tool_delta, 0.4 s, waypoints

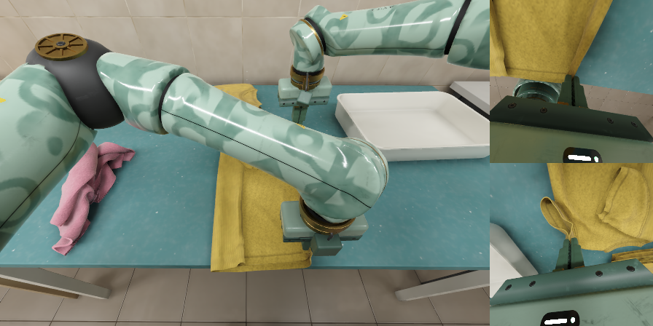R 142 321 424, 7 100 6, -100 7 0, 2. L 121 368 123, 9 100 0, 100 -9 0, 3. Base. Head 0 49. Camera 417, 0 75 66, 100 0 0

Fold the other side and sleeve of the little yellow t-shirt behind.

R500543489504497499498 L500485495495500500498 B500500500 E500500
